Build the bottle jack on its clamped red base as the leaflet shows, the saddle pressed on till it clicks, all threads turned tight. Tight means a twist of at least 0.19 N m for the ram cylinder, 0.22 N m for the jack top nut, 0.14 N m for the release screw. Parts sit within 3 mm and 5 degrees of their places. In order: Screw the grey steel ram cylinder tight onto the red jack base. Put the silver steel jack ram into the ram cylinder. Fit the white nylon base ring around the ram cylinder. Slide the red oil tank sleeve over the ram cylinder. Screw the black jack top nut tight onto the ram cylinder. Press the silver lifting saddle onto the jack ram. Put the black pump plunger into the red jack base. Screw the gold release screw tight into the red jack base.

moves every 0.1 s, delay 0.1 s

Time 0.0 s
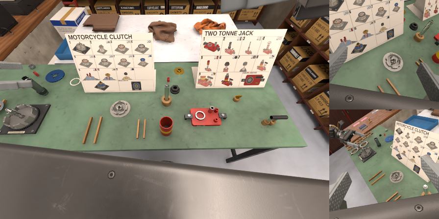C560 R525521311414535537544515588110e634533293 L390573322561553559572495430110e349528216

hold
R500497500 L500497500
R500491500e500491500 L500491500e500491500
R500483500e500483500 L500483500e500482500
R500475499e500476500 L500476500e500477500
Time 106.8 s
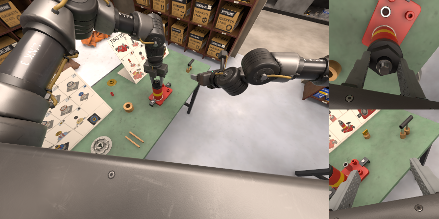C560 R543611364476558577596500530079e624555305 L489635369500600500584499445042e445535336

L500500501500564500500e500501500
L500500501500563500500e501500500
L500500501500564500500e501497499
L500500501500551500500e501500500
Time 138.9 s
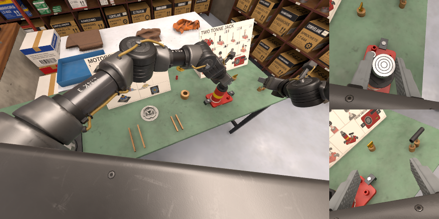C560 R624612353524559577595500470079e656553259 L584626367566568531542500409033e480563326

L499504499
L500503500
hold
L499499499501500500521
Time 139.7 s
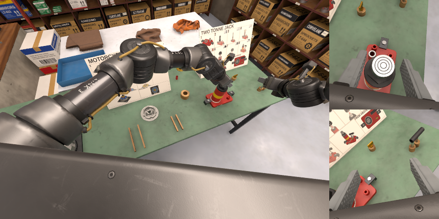C560 R624611353524559577595500470079e656553259 L584627367566568531542501409054e480564326

L500501500
hold
L500500500
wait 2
R500500500 L488489495
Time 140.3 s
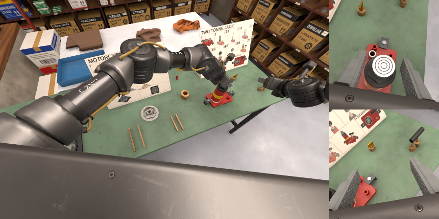C560 R624612353524559577595500470079e656553259 L584628367566568531542501409054e481564326

L475478490
L458473489500497499500
L447475490500495499500
L440482495500491498500e441485518
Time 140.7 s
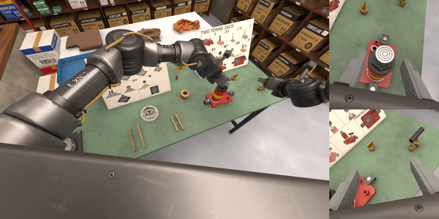C560 R624612353524559577595500470079e656553259 L572620363566568533544501410054e462558334

L437488500501489498500e441492513
L435493502501487498500e442496509
L434494504501487498500e444498504
L434495504501486498500e447497502
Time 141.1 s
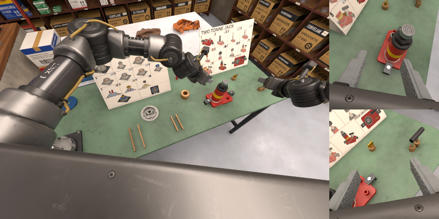C560 R624612353524559577595500470079e656553259 L547615362562565544558501419054e439555337

L434495504502486498500e449497498
L433494503502486498500e448496496
L433494503502486498500e450493493
L433495504502486498500
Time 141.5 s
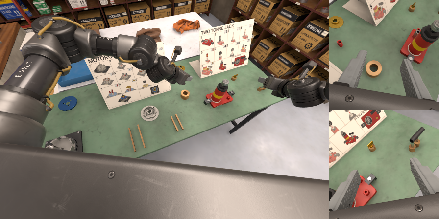C560 R624611353524559577595500470079e656553259 L520612364554562557573500431054e418553336

L435495504502487498500
L444496503501489499500
L456496502501491499500
L476498501501494500500
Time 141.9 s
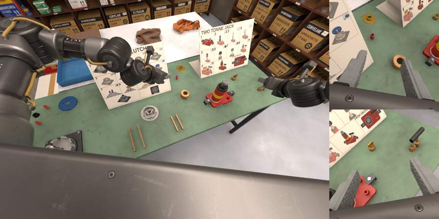C560 R624611353524559577595500470079e657553259 L496610365545559567583500444054e401552331

hold
hold
hold
L499500500
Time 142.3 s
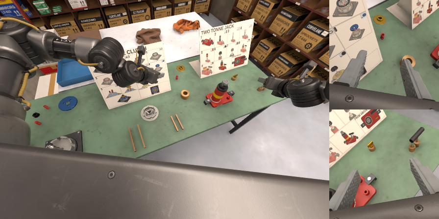C560 R624612353524559577595500470079e656553259 L492610365542559569585500447054e400552330

B500500498
B500500491
B500500480
R502500499 L502500500 B500500468
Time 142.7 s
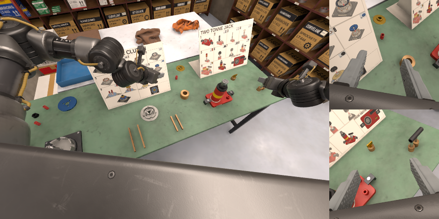C560 R624611353524559577595500470079e657553257 L492610365542559569585500447054e402552331

B500500458
B500500450
R500500499 B500500443
R500500499500501500500 L501500500 B500500436
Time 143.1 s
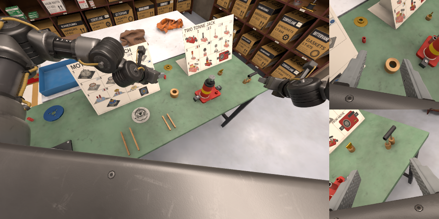C560 R624611352524559577595500470079e657553255 L492610365542559569585500447054e403552333

R501500499 L501500500500501500500 B500500430
R501500499 B500500425
B500500423
B500500421
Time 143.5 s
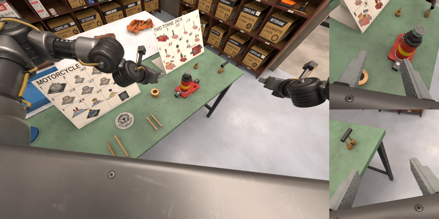C560 R625611352525559577595500469079e658553253 L492610365543559568585500447054e403552333

L500499499 B500500423
B500500424
B500500427
B500500432
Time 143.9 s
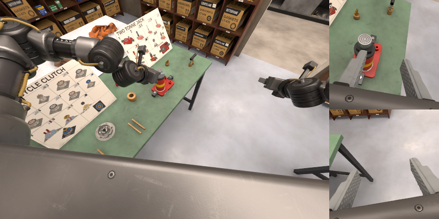C560 R624612352525559577595500469079e657553254 L492610365543559568585500447054e403552333

B500500438
B500500445
B500500453
B500500462
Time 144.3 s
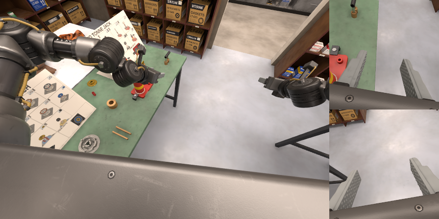C560 R624612352525559577595500469079e657553256 L492610365543559568585500447054e402552332

R498499501 L498500500 B500500473
B500500484
R498499502500499500500 L497500500500499500500 B501500493
L498500500 B507500499
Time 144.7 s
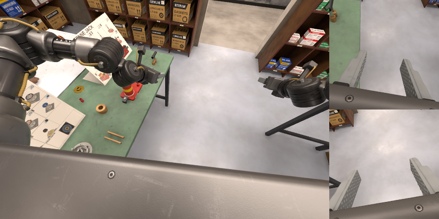C560 R624611352525559577595500469079e656553259 L492610365543559569585500447054e400552331

B519500500
R500502502 B532500500
B543500500
B552500500
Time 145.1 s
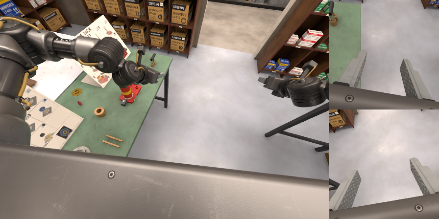C559 R624611353524558577595500470079e657553262 L492609365542559569585501448054e401552334

B558500499
B561500499
B560500499
B557500499
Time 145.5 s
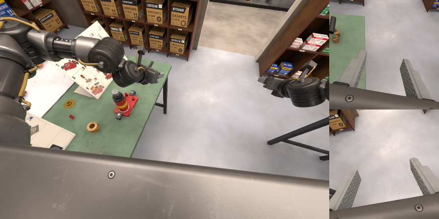C560 R624612353524559577595500470079e657553262 L492610365542559569585500448054e401552334

B552500499
B542500499
B531500499
B518500500
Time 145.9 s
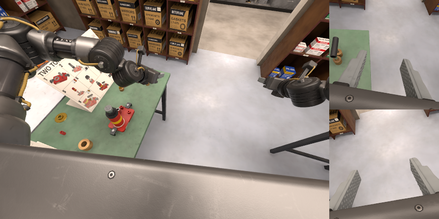C560 R624612352524559577595500470079e656553259 L491610365542559569585500447054e400552330

B506500502
B500500508
B499500517
B499500527
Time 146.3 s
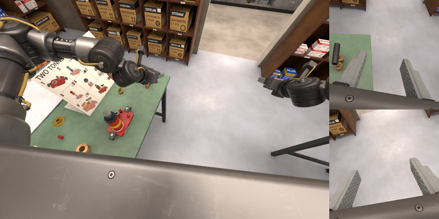C560 R624611353524559577595500470079e656553261 L491610365542559569585501448054e399552330

R498501503 B500500537
L498501501 B500500546
B500500554
B500500560
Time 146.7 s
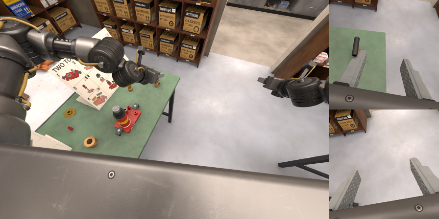C560 R624612353524559577595500470079e655553262 L491610365542559569585500448054e397552328

R499499500 L499499499 B500500566
L499500500 B500500572
B500500576
R499499500 B500500578
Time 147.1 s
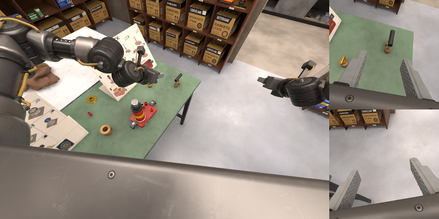C560 R624612353524559577595500470079e655553264 L491610365542559569585500448054e396552327

B500500578
R499499499 B500500580
B500500577
B500500575
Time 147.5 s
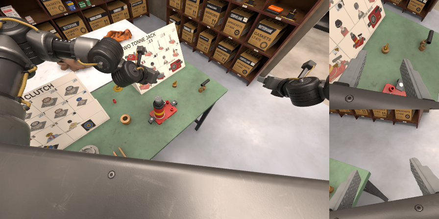C560 R623611353524559577595500470079e655553264 L491610365542559569585500447054e396552327

B500500572
B500500568
B500500560
R501500499 B500500554
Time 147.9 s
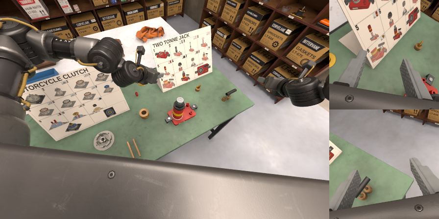C560 R624611353524559577595500470079e655553263 L491610365542559569585500447054e397552328

B500500546
R501500499 B500500537
R501500499 L501499500 B500500528
B500500518
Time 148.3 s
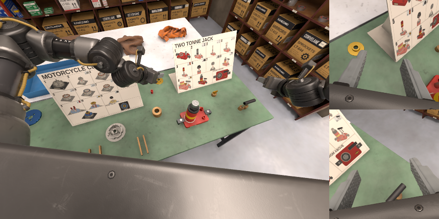C560 R624611353524559577595500470079e656553260 L491610365542559569585500447054e399552329

R501500499 L502500500 B500500509
R502500498
hold
hold
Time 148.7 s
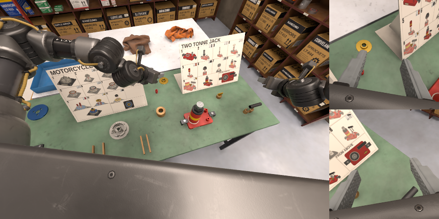C560 R624612353524559577595500470079e656553258 L491610365542559569585500447054e400552330

hold
R502510498493507503468
R505521496485516507500
R507529496479524511500
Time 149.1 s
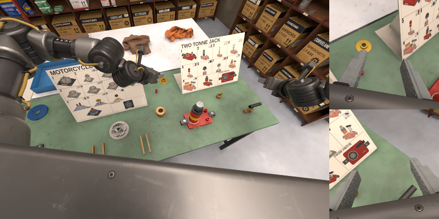C560 R624614352527564572593501464069e653552267 L491610365542559569585500448054e400552331

R508535493474530514500e470482559 Le500501500
R508537491473533518500e469475551
R508535490475534521500e474481538
R505534491479534524500e482499525
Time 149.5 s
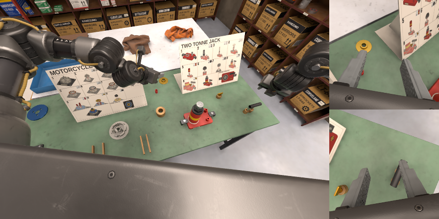C560 R628629349531589533571501430047e643545285 L491610365542559569585500448054e400552330

R503534493482532526500e487513518
R501528495487526523500
R500520497492519518500
R499510499496511510500
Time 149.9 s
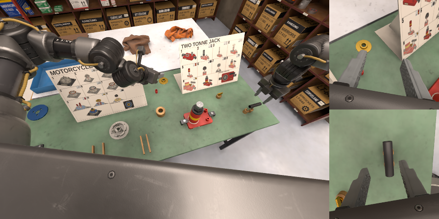C560 R629641346506600502536500407047e639550290 L491610365542559569585500448054e400552330

hold
hold
L499500500
hold
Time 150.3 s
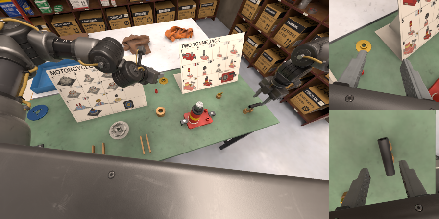C560 R629643347500600500530500405047e638551291 L491610365542559569585500448054e400552330

R502508498
R504522495
R504530495
R502528497 L501500500
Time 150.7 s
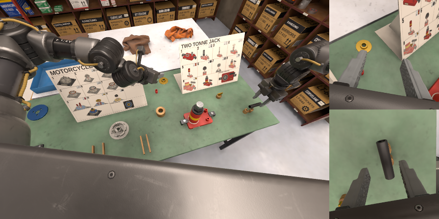C560 R630649345500600500530500405047e639555291 L491610365542559569585500447054e400552330

R500518500
R500508500
hold
hold
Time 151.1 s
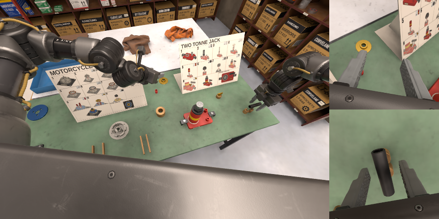C560 R630655345500600500530500405047e638558291 L491610365542559569585500448054e400552330

hold
hold
hold
R499499500500501500500
R499499501
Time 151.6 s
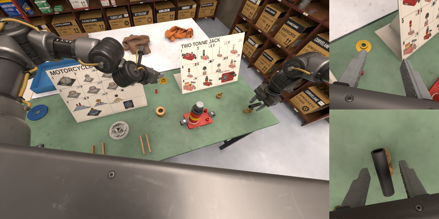C560 R630655345500600500530500405047e638558291 L491610365542559569585500448054e400552330

hold
hold
hold
R499500500500500500460
R499500500500500500460
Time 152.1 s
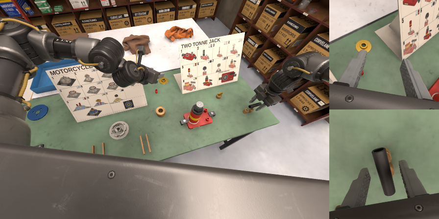C560 R630655345500600500529500404047e637558292 L491610365542559569585500448054e400552330

R500500500500500500460
R500500499500500500460
R500500499500500500472
hold
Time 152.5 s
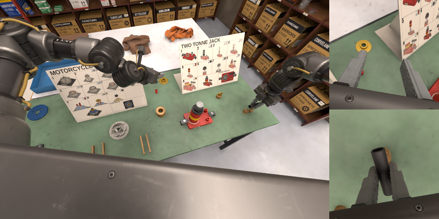C560 R630655345500600500529500404019e638558292 L492610365542559569585500448054e400552330

R500493500
R500481500
R494469500
R483461499e502476498
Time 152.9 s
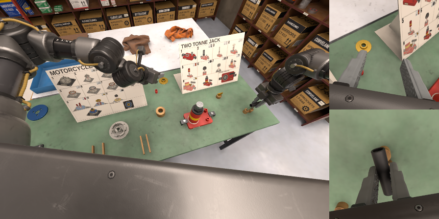C560 R629649345500600500529500404019e639555290 L491610365542559569585500447054e400552330

R468462498e498472503
R455469498e493472508
R446479497e485477515
R442487497e482484518
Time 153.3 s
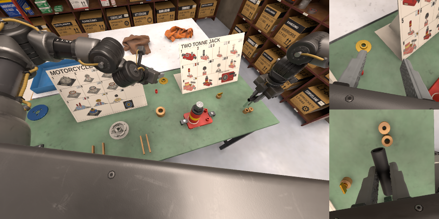C560 R613636344501600500529500404019e636544293 L491610365542559569585500448054e400552330

R441492497
R441496497e477494522
R440498497e471492525
R440499497e469493525
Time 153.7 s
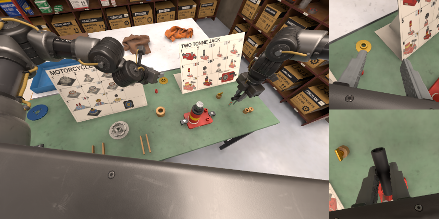C560 R588634343501600500529500404019e626541302 L491610365542559569585500448054e400552330

R440499497e466498525
R440500497500501501500e465502524
R448504497
R462511498
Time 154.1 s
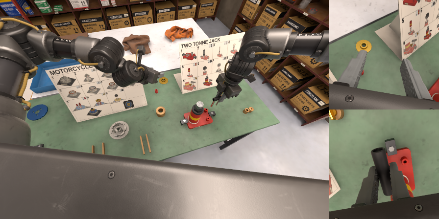C560 R565634342500600500528500404019e612541312 L492610365542559569585500448054e400552330

R478512499500500500500
R491507499
hold
hold
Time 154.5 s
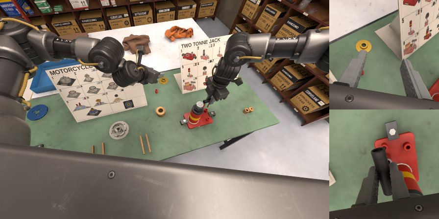C560 R559638341500600500528500404019e607544315 L492610365542559569585500448054e400552330

R500499500 L499499499
hold
R501503500500499500500 L499500500
R503507499500498500500
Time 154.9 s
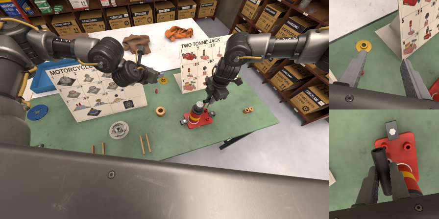C560 R559638341500600500529500404019e608544315 L491610365542559569585500447054e400552330

R503509499
R502509499 L501500500
R501510499
R500510500
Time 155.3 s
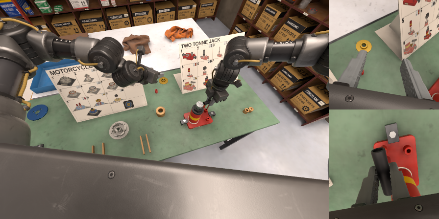C560 R560642341500600500530500405019e608547315 L491610365542559569585500448054e400552330

R500511500
R500510499
R500507499
hold
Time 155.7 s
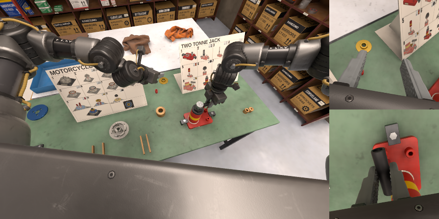C560 R560646341500600500530500405019e607550315 L491610365542559569585500448054e400552330

hold
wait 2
R500503500
R500508500
R500511500
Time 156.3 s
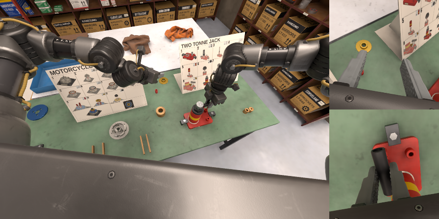C560 R560647341500600500530500405019e607551315 L491610365542559569585500448054e400552330

R500510500
R500506500
R500502500500500500519
hold
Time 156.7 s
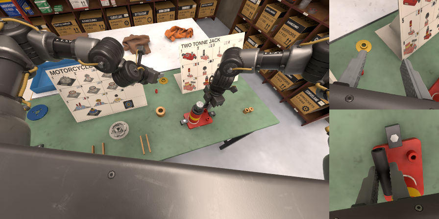C560 R560651341500600500530500405019e607553315 L491610365542559569585500448054e400552330

hold
hold
hold
hold
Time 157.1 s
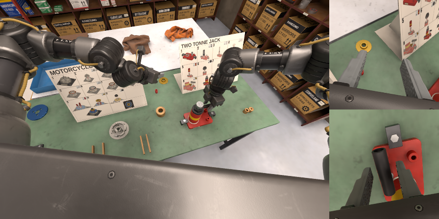C560 R560651341500600500530500405038e607553315 L491610365542559569585500448054e400552330

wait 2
R500487500
R502474501e503480498
R508468508501500499500e503473498
R517472516501500498500e504477497 L500499499
